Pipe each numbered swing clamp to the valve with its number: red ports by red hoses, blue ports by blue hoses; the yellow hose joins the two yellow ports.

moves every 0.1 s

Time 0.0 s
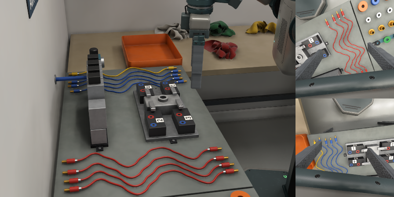C530 R548609608500600500491500400128e558554691 L531609471500600500491500400128e609546437

R501499501 L501499501
hold
L502499500
L504499498500499501500
L506499496
L508500494500498501500
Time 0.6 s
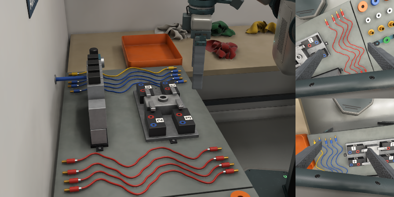C530 R548609608500600500491500400128e558554691 L532609470499600500492500400128e610546436

L510501493501498501500
L512502492501497501500
L513503491501497501500e513511491
L514504490501497501500e514512491
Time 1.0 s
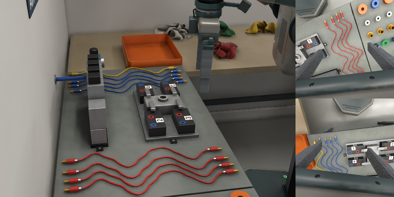C530 R548609607500600500491500400128e558554691 L535610468498600501494501400128e614550433

L515506490501497502500e515516489
L516507491502496502500e516519488
L516509491502496502500
L516511493502497502500
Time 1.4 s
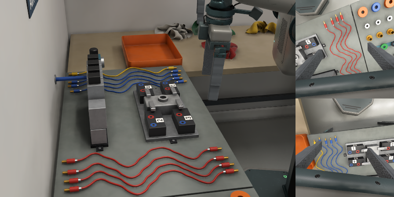C530 R548609607500600500491500400128e558554691 L540613464495600504499504400128e620557428

L515512495502498502500
L513513498503498502500
L512514501503498502500
L510516504503499502500
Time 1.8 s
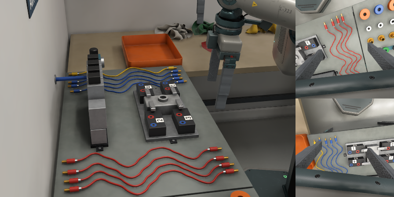C530 R548609607500600500491500400128e558554691 L544618463492599507501507400128e624568424

L508516507502500503500
L506515511502501503500e499534492
L504514514502502504500e495536493
L502514517502502504500e491539494
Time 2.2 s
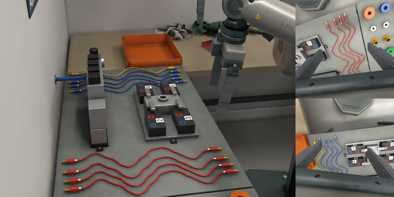C530 R548609608500600500491500400128e558554691 L545623466488599510500510400128e625580421

L499512519502503504500e486537496
L497511522502504504500e481536498
L496509524501505504500e478534500
L494506526501505505500e475532502
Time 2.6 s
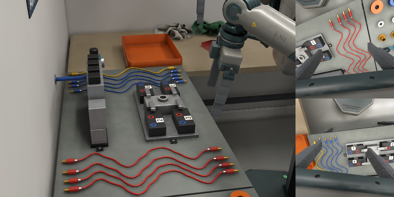C530 R548609607500600500491500400128e558554691 L544627473484598512495511401128e620592420

L493504527500505506500e473530503
Re499499499 L492501528500505506500e471526505
R502500501 L492499528499506506500e469522506
L491497529499506506500e468517507
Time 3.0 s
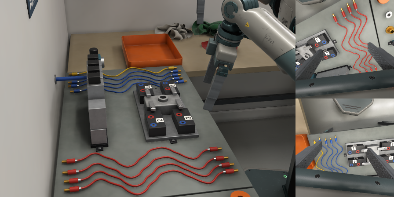C530 R548609607500600500491500400128e558554691 L541628481479597513489511401128e611600421

L491495529498506506500e469513507
L492494527498506506500e471510508
L493493525498505507500e473507509
L494492523498505506500e474505509
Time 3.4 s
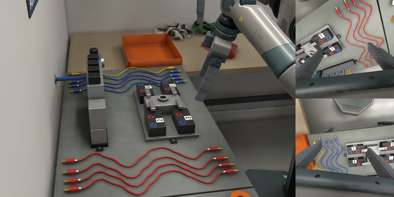C530 R548609608500600500491500400128e559554691 L537627491472595512481507402128e601604423

L494492521497504506500e476502508
L495492519498504505500
L496492517498504505500
L497493515498504504500e484500506
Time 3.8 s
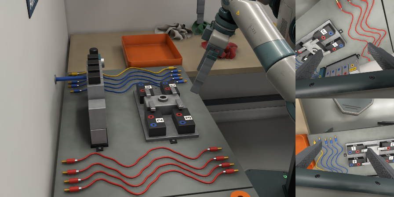C530 R548609608500600500491500400128e559554691 L535624497467594511476503403128e594604426

L498494512498503504500
L499495509
L500496507499501502500
hold
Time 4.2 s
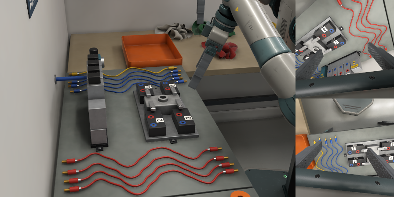C530 R548609608500600500491500400128e559554691 L534623500464593510474500403128e590604428

hold
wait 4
L502498502
L502497502
hold
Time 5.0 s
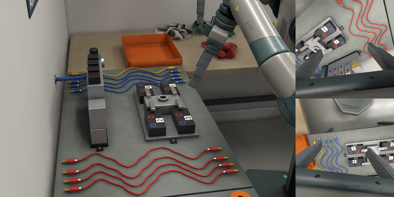C530 R548609607500600500491500400128e559554691 L535622500464593510474500404128e589604428

hold
hold
hold
B504495505
B512485516
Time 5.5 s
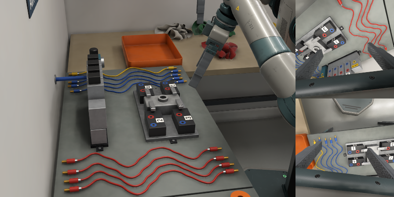C530 R548609607500600500492500400128e558554691 L535622500464593510475500403128e589604429

B522472529
B531462539
B536456544
B538454546
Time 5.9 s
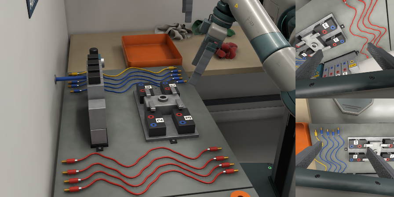C530 R533609613500600500503500400128e537555696 L533622505463593505486500401128e594604438

B535457544
B529465537
B520476526
B509489513
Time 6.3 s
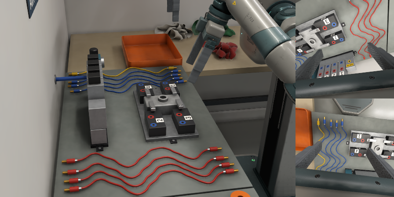C530 R521609615501600500513500401128e514554698 L531622507463593501495500400128e600604448

hold
hold
hold
L499500502
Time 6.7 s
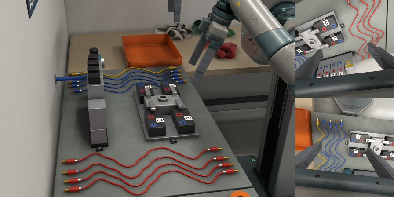C530 R523609613500600500513500401128e514554697 L533622506462593502495500400128e601604448

hold
hold
hold
hold
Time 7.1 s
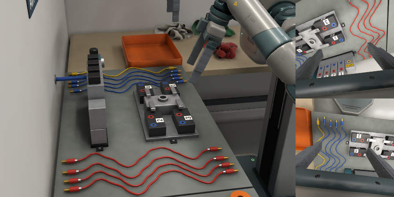C530 R521609614500600500513500401128e513554698 L532622507463593502495500400128e600604448

hold
hold
hold
R493504504499499501493 L501502509500500498493e491498502
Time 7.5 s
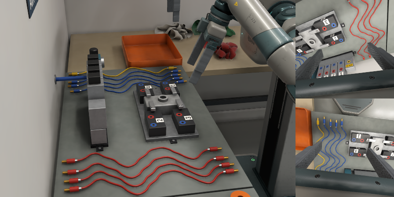C530 R522609614500600500513500401128e513554698 L532622506463593502495500400128e600604448

R483509506498498502474 L502506518501499494476e479496505
R467518509497497503500 L502514535502498489500e460492511
R453526513496496504482e496518511 L502520549502497484483e447487516
R443532515496496505500e494534522 L502524559502497481500e440482521
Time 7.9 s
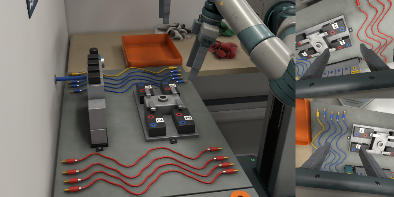C530 R513614616498600498516498401084e512559702 L532627515472596503497502400087e590602451

R439533516495495506482 L503525562503497480483e440480525
R439534516495495507500 L504525563503497480500e439487529
R439533514495495508485 L504525563504497480486e442488532
R439534511495495508500 L505525563503497479500e439495539
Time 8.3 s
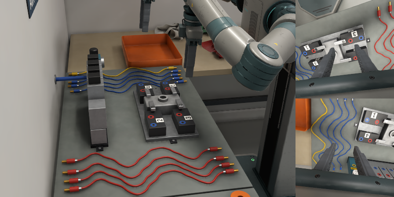C530 R489627621491599491523493403051e510571709 L532637539499600506503506400056e569596460

R438535507495495508489 L504525563503497479489e441502542
R437535502495495507500 L504525564503497479500e443513544
R437536497495495507494 L503524564503496480492
R438535492495495508500 L503524563503496480500
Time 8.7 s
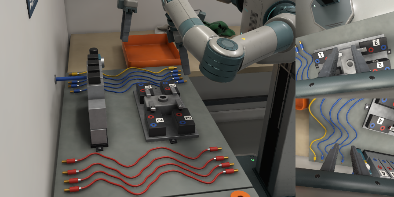C530 R467639621485598485529489405034e509582711 L533645560523597510509508401037e549598475

R439535487496495508497 L504524563502497480495
R440534482496495509500 L503523563502497480500
R441534477496495508500 L503523563502497480500
R443534473495495508500 L503523562502497480500
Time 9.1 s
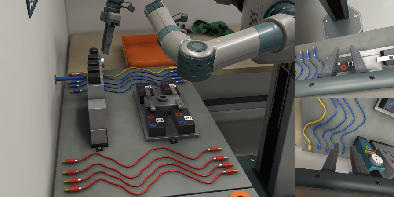C530 R449650616479596480535488407031e505591705 L533653579543589512513507401032e534606493

R444534470495495508500 L503523562501497480500
R445534468495495509500 L503522562501498479500
R446533468496495509500 L503522563501497479500
R451536470496496508500 L502521563501497480500
